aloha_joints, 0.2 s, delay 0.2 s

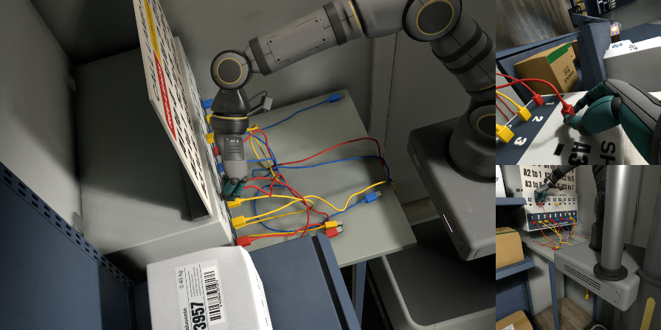R joints 37 31 36 77 28 62 -116, 573 19 1107, 43 4 -90, 0 100 4, 2, tips 18 30 103, 14 52 105, 6 38 53. Torso joints 578. Base. Camera 509 484 1883, 2 -55 -84, -96 23 -17
[0.651, 0.541, 0.635, 1.344, 0.491, 1.083, -2.026, 0.03, 0.018, 0.030, 0.103, 0.014, 0.052, 0.105, 0.006, 0.038, 0.053, 0.578, 0.000, 0.000, 0.000]

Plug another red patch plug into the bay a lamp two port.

[0.679, 0.498, 0.647, 1.403, 0.517, 1.054, -2.044, 0.05, 0.018, 0.029, 0.103, 0.014, 0.054, 0.105, 0.006, 0.038, 0.052, 0.578, 0.000, 0.000, 0.000]
